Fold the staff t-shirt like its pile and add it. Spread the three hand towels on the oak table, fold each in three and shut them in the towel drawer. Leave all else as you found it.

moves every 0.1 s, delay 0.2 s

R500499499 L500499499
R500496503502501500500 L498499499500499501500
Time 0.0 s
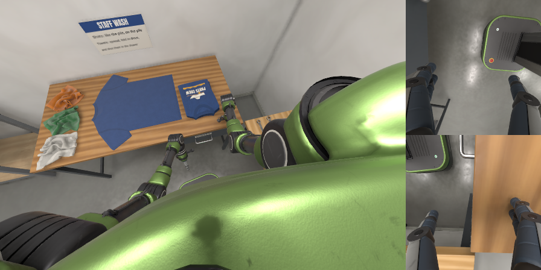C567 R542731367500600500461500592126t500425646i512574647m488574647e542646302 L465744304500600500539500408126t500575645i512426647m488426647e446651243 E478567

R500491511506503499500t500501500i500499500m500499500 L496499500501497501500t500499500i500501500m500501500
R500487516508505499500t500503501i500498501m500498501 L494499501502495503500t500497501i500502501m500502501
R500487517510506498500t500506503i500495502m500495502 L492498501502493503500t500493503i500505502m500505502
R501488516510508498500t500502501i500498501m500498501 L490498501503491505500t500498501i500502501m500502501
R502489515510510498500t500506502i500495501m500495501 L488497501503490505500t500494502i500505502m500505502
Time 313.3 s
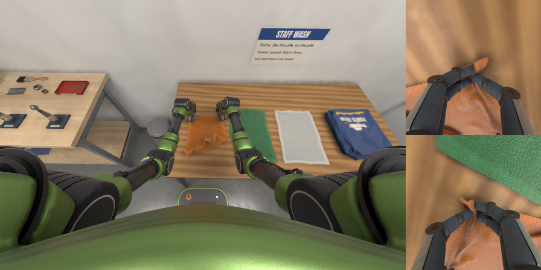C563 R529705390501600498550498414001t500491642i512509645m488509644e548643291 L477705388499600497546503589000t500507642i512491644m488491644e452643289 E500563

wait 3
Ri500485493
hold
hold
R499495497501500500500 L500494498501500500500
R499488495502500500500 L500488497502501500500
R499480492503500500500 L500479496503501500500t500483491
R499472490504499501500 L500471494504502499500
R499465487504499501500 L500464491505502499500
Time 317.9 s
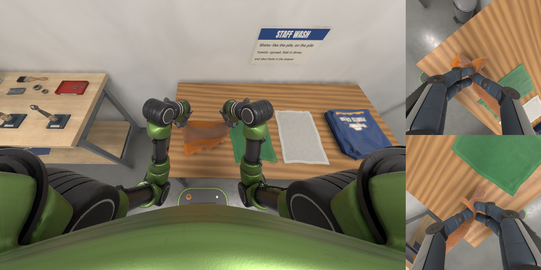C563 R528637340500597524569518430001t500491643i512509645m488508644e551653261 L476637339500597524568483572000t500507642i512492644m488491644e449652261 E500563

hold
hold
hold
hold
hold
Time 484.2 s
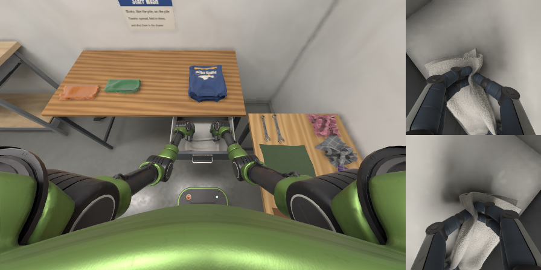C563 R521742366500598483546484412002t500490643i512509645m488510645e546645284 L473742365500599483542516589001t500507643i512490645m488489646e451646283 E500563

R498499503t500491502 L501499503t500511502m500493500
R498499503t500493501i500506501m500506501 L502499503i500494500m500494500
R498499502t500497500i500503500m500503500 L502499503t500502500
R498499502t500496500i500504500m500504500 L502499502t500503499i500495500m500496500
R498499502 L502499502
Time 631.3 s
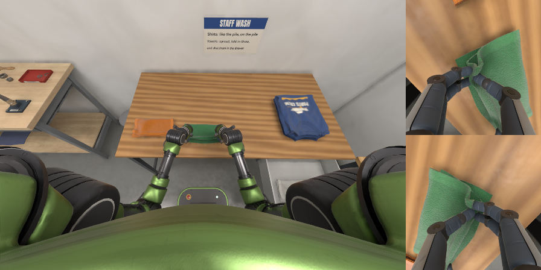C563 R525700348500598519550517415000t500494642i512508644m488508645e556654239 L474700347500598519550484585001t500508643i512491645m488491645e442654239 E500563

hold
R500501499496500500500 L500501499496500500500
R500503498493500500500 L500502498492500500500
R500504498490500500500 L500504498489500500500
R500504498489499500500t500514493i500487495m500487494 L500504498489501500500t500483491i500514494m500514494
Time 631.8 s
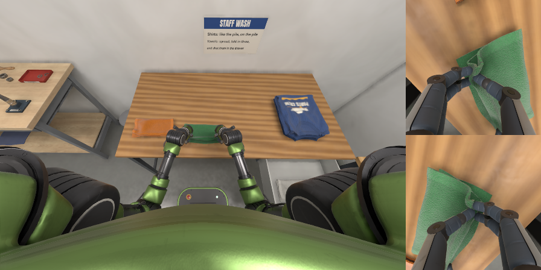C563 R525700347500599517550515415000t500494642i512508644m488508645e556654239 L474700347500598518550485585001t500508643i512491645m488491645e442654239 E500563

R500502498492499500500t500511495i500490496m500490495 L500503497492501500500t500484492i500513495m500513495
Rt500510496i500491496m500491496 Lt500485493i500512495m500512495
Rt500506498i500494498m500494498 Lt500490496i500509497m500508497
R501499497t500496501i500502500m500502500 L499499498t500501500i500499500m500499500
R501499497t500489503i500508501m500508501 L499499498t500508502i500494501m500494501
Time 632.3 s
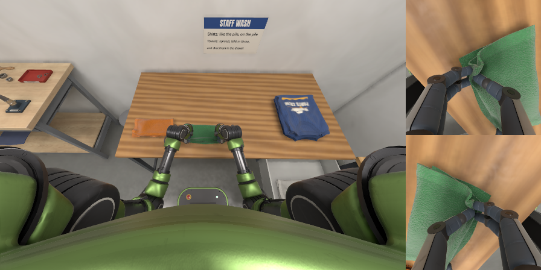C563 R525702346500600506551505414000t500494642i512508645m488508645e555654244 L474702346500600506550495586001t500509643i512490645m488491645e443654244 E500563

R502499496t500489503i500508501 L498499497t500510502i500492501m500493501
R502500496t500488502i500510501m500510501 L498499496t500512502i500491501m500491501
R502500496t500494501i500506501m500505501 L498499495t500506501i500494501m500494501
R502499496t500494500i500506500m500506500 L498500495t500505500i500495500m500494500
R502499496t500496500i500504500m500505500 L498500495t500504500i500496500m500495500
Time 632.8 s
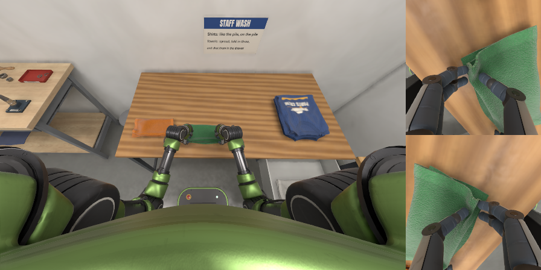C563 R526702345500600506551505414019t500481645i512517646m488517646e555654243 L473702345500600506550495586021t500520645i512482646m488482646e443654243 E500563

R502499495t500495500i500505500m500506500 L498500496t500505500i500495500m500495500
R502499495 L498499496
R503499492 L496499493
R505498488t500499500 L495498489
R507496483i500501500 L493496483
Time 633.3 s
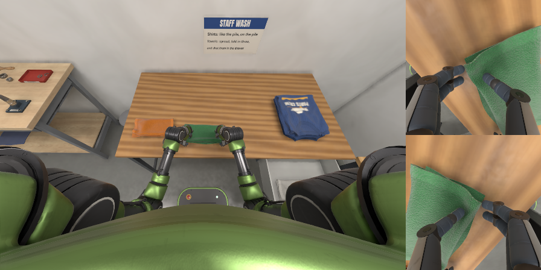C563 R527701344500600506551505414032t500475645i512524646m488525647e555654242 L472702344500600506550495586033t500526645i512476647m488475647e443654242 E500563

R508493480 L492492480
R507487481 L492487481
R506482484 L493482484
R504478489 L496478489
R502476493 L498476492
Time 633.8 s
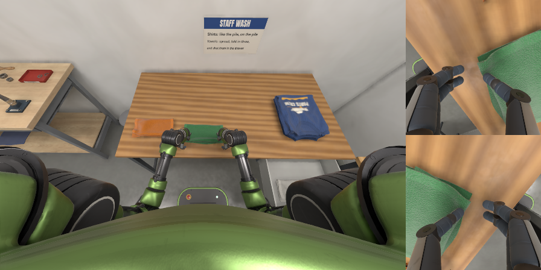C563 R529699337500600506551505414034t500474645i512525646m488525647e557653236 L470699337500600506550495586034t500526645i512475647m488475647e441653236 E500563

R501477496 L499477495
R500481497 L500481497
R500487498 L500487498
hold
hold
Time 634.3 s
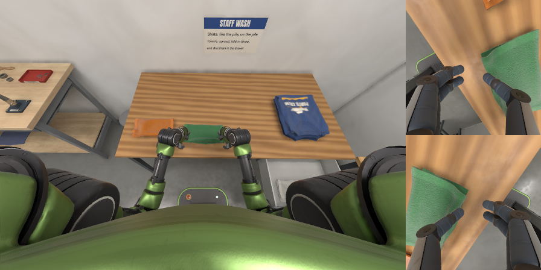C563 R530690335500600506551505414034t500474645i512525646m488525647e557653234 L469690335500600506550495586034t500526645i512475647m488475647e441653234 E500563

hold
hold
R498499506498501499500t500499500i500501500m500501500 L503500506499499500500t500501500i500499500m500499500
R495500513497502499500t500496500i500504500m500504500 L505500514497499501500t500503500i500496500m500496500
R492500523495504498500 L508500524496498502500t500503500
R489501531494505498500t500496500i500504500m500504500 L510500533494498502500t500504500i500496500m500496500
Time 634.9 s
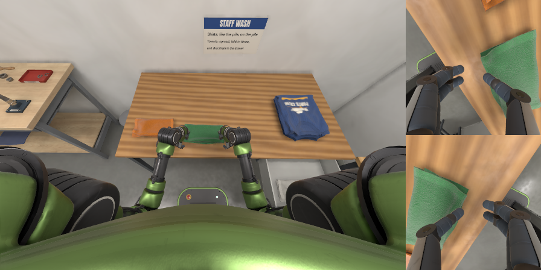C563 R530689336500600505551504414035t500474645i512526647m488526647e557653235 L469689336500600505550495587035t500527645i512475647m488475647e441653235 E500563

R488501537493506498500t500496500i500504500m500504500 L511501539493498503500t500504500i500496500m500496500
R488502540493506498500t500496500i500504500m500504500 L511501542493497503500t500504500i500496500
R489502540492506497500t500495500i500505500m500504500 L511502542492497503500t500504500i500496500m500496500
R490503539492506497500m500504500 L509503541493497503500t500504500i500496500m500496500
R492506538494505498500 L508505540494498502500
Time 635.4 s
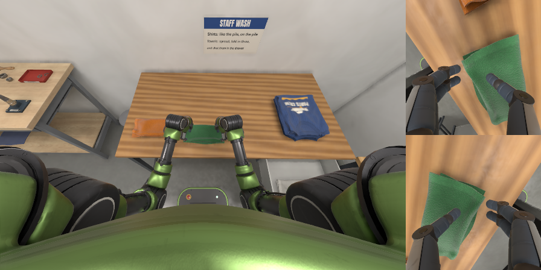C563 R525690349503600495544494410047t500467645i512532647m488532647e553654252 L473690350496600496547505588047t500533645i512468647m488469647e446654253 E500563

R494509537 L506508539
R495514535499502500500 L505514536498499501500
R497518532 L504518533
R498518525 L503519526
R499515519 L502515519
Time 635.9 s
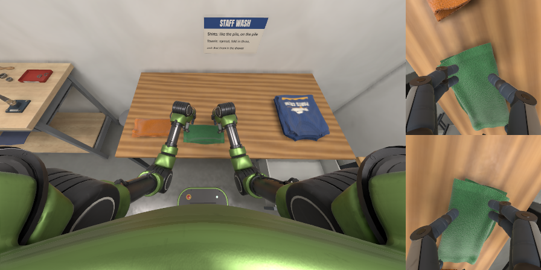C563 R522694365505599488539487409053t500464645i512534647m488535647e548650271 L476694366494599488545513588053t500536645i512465647m488466647e451650272 E500563

R499509510 L501510511
R500504505 L500504505
R500501500
hold
hold
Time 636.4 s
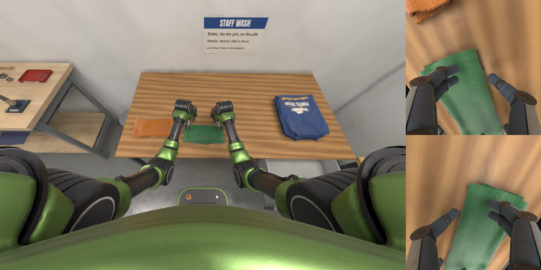C563 R522699371505599488539487409053t500464645i512534647m488535647e546648278 L476699373493599488544514589053t500536645i512465647m488466647e452647279 E500563

R499505499500499500500 L500505499
R499510499500497500500 L500510499
R499514499500496500500 L500514499
R499515498500496500500m500499500 L500514499i500501500m500501500
R500511498t500504500i500497500m500497500 L500510498t500496499i500503499m500503499
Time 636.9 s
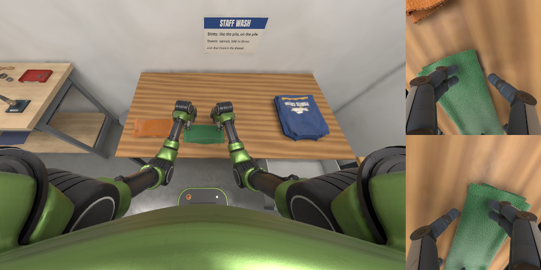C563 R522701371505599488540487409053t500464645i512534647m488535647e546648278 L476701373493599488544513589053t500536645i512465647m488466647e452647279 E500563

R500506497499499499500t500503500 L500505497500500500500t500497500i500503500m500503500
R501501496t500505499i500495499m500495499 L500502496499500500500t500495499i500504499m500504499
R500500496498500499500t500512497i500489498m500490498 L499501496498500501500t500488498i500510499m500510499
R501500496t500501500i500499500m500499500 Lt500499500i500501500m500501500
R500500497498500499500t500509498i500493499m500493499 L499500497498500501500t500491498i500508499m500508499
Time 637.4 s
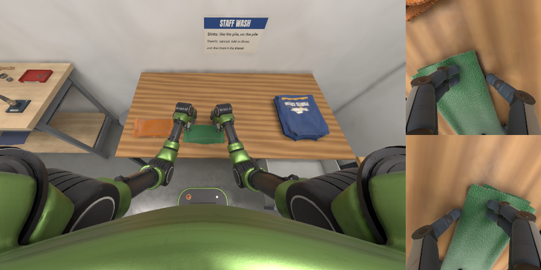C563 R522704371506599487543486411048t500468645i512532646m488532647e546648278 L476704372493599488545514588047t500532645i512468646m488468646e452647279 E500563

R501500497t500517495i500486497m500486497 L500500497t500483495i500515497m500515497
R501500496498500499500t500523492i500482495m500481495 L499500496498500501500t500477492i500519495m500519495
R501500496498500499500t500519493i500483496m500483495 L499500496498500501500t500482493i500517495m500517495
R500500497498500499500t500510497m500488497 L499500496498500501500t500491498i500510498m500511498
R500500497497500499500t500503501i500495500m500494500 L499500497498500502500t500498502i500504501m500505501
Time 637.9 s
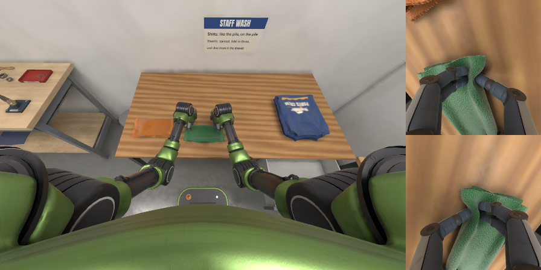C563 R522704369508598484543483411008t500490639i512515642m488515643e546648278 L476705371492598485544517588007t500509639i512486643m488485643e452647280 E500563

R501500497497500499500t500501502i500497501m500497501 L499500497497500502500t500500503i500502501m500502501
R501500496497500498500t500500502i500498501 L499500496497500502500t500501502i500501501
R501500496496500498500t500502501i500497500m500497500 L499500496496500502500t500501502i500500501m500501500
R501501496496500498500t500502500i500498500 L499500496496500502500t500501502m500500501
R501501496495500498500t500501500m500498500 L499500496495500502500t500502501i500499501m500499501
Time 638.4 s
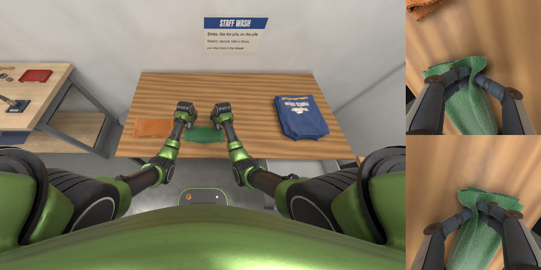C563 R522704368510598481542478412006t500490642i512513644m488512644e546647280 L476704370490598481544522587005t500510642i512489644m488488644e453646281 E500563

Rt500500501i500500501m500499500 L499501497t500502501i500498501m500499501
Rt500498502i500501501m500501501 Lt500502501m500499501
Rt500498502i500502501 Li500498501m500498501
Rt500499501i500500501 Li500499501m500499501
Rt500503500i500498500m500498500 Lt500497500i500502500m500502500
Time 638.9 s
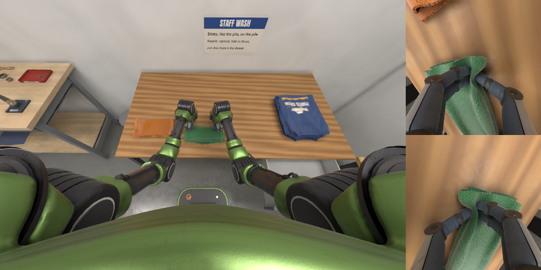C563 R522704368512596476542473413008t500488644i512513645m488513645e545646282 L476704369488596476543527586009t500513644i512487645m488487645e453645283 E500563

Rt500505499i500496499m500496499 Lt500494498i500505499m500505499
Rt500510496i500492497m500491497 Lt500487494i500510496m500510496
Rt500515493i500487495m500487495 Lt500482491i500514494m500514494
Rt500519490i500484493m500484493 Lt500481490i500515493m500515493
Rt500519490i500484493m500484493 Lm500516493
Rm500484493
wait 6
R501500499501500500500 L499500499501500500500
R501499498502500501500 L499499499502500499500
R501498498503500502500 L498498498504500498500
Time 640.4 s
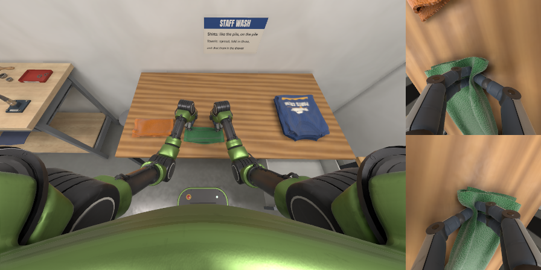C563 R522704368512596476542473413002t500491643i512510645m488510645e545646282 L476704369488596476543527586002t500509642i512491644m488489645e454645283 E500563

R501497498504499503500 L498496498505500497500
R502494498506499504500 L498494497506500496500
R502492498507499504500 L498492496506500495500i500514494
R502489498508499505500 L498489495507499495500
R502487497508499505500t500519489 L498487494508499495500
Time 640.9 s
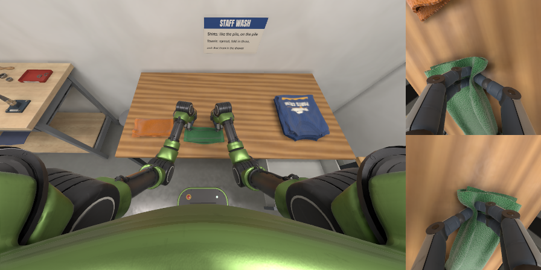C563 R522703367508598481543479412002t500491643i512510645m488510645e546648279 L475703368491598482544521587001t500509642i512491644m488490645e452647280 E500563

R502485497508499505500 L498484494508500494500
R502483496508499505500 L498483493508500495500
R501480494507499504500 L498480491507501496500
R501478492506499502500 L498478490506501498500
R501474489506499501500 L499475488506501499500
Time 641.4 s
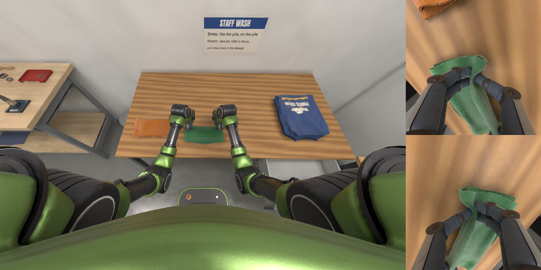C563 R523698367501600492546492411002t500491643i512509645m488510645e548650272 L475698367498600492545508589001t500509643i512491644m488490645e450650272 E500563

R501473487505499500500 L499473487505501500500
R501472485505499500500 L499472485505501500500
R501472485504499500500 L499472485504501500500
R501473484503499500500 L499473485503501500500
R501474484502499500500 L499474485502501500500
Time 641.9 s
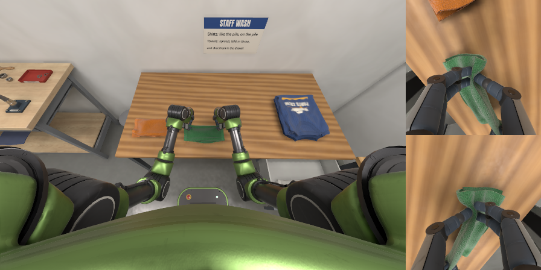C563 R523687362500600499547499412002t500490643i512509644m488510645e550652266 L475688362500600500546500589001t500509643i512491644m488490645e448652265 E500563

R501476484502499500500 L499475484502501500500
R501477485 L499477485
R501479486502499500500 L499479486501501500500
R501482487 L499482488501501500500
R501486490 L499486489
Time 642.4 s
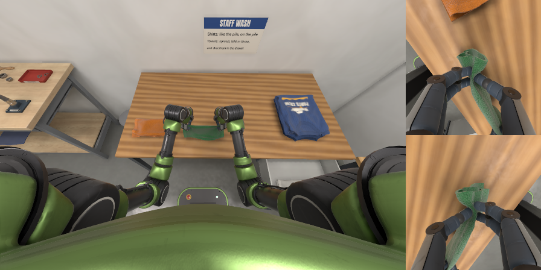C563 R523677357500600503548502412002t500490643i512509644m488510645e550653261 L475678356500600503547498588001t500509643i512491644m488490645e448653261 E500563

R501489492 L499490492501500500500
L499493494
R500496497 L499496497
hold
hold
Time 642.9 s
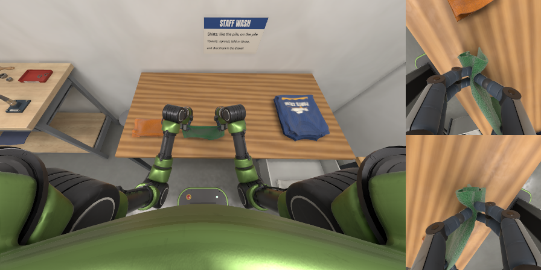C563 R523673353500600503549503413002t500490643i512509644m488509645e551653260 L475673353500600504548497588001t500509643i512491644m488490645e447653259 E500563

hold
hold
hold
hold
hold
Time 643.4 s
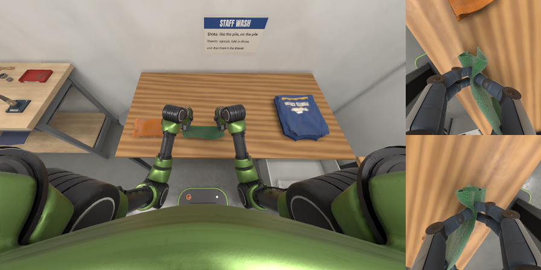C563 R523673353500600503549503413002t500490643i512509644m488509645e551653260 L475673353500600504548497588001t500509643i512491644m488490645e447653259 E500563

hold
hold
hold
hold
hold
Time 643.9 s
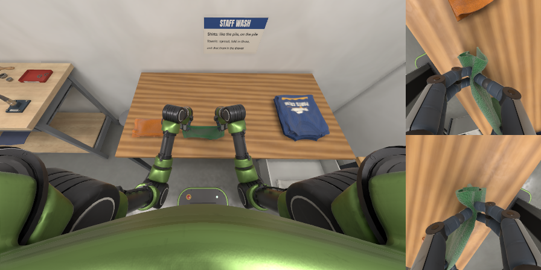C563 R523673353500600503549503413002t500490643i512509644m488509645e551653260 L475673353500600504548497588001t500509643i512491644m488490645e447653259 E500563

R501499499
hold
hold
hold
R500497492501499500500 L499497493501501500500
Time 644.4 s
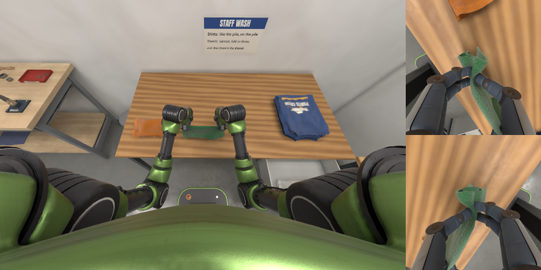C563 R523673353500600503549503413002t500490643i512509644m488509645e551653260 L475673353500600504548497588001t500509643i512491644m488490645e447653259 E500563

R500496484501498500500 L499496484501502500500
R499495472501497500500 L499495472501503500500
R498495463501497499500 L499495463501503500500
R498495457502496499500 L499495457501504500500
R498497454501496500500 L498497454501504500500
R498500453501496500500 L498500453501504500500
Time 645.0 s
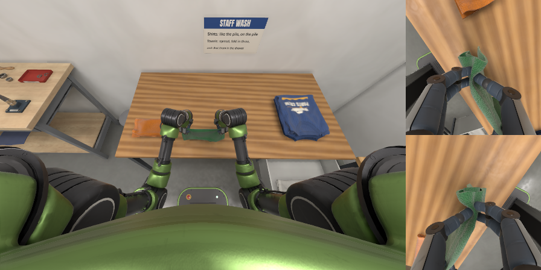C563 R522672346500600504551504414002t500490643i512509644m488509645e552654253 L475672346500600505550496587001t500509643i512491644m488490645e446654252 E500563

R498503453500496500500 L498503453500504500500
R499506453500497500500 L499507454
R499509456500497500500 L499509456500503500500
R500509463 L499509463500503500500
R500508471500498500500 L498508471
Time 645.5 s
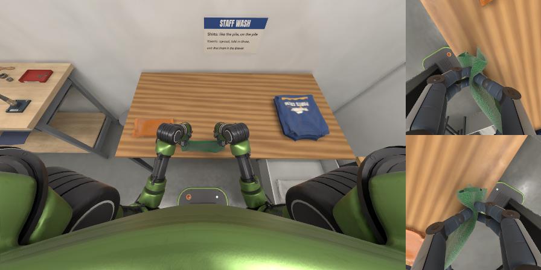C563 R522672328500600506556504417002t500490643i512509644m488509645e558653236 L475672327500600506554495584001t500509643i512491644m488490645e440653235 E500563

R500505482 L499505482
hold
hold
hold
hold
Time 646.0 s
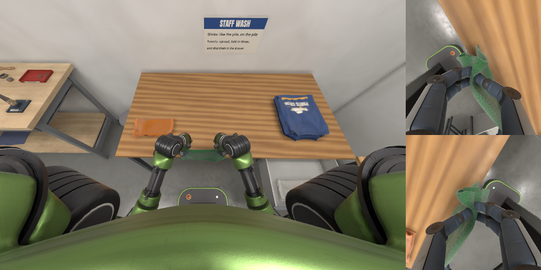C563 R522675317500600506557505418002t500490643i512509644m488509645e563651226 L475675317500600506557495582001t500509643i512491644m488490645e435651224 E500563

hold
B499498500
B497494500
B494488500
B491482500
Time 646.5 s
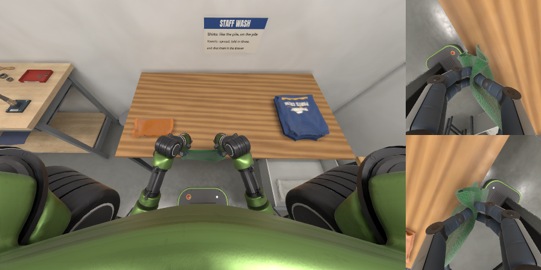C563 R522675317500600506557504418002t500490643i512509644m488509645e564651225 L475675316500600506557495582001t500509643i512491644m488490645e435651224 E500563

B488477500
B485472500
B483467500
B480462500
B478457500
